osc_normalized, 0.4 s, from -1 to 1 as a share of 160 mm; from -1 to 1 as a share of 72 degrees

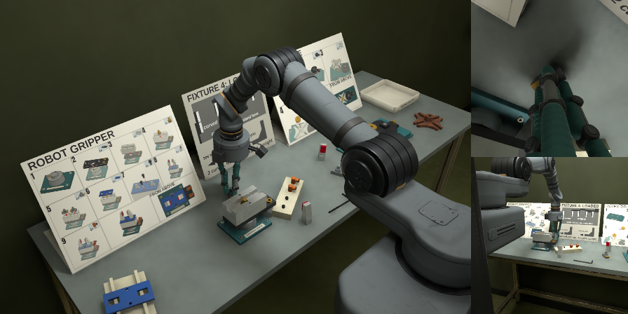R 673 -41 27, 1 0 -100, 97 -25 1, 19. Base. Camera -95 592 884, 61 -52 -59, -65 -76 -1

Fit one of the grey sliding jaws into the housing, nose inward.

[-0.029, 0.003, 0.396, 0.003, -0.003, -0.007, 1.00, 0.000, 0.000, 0.000]
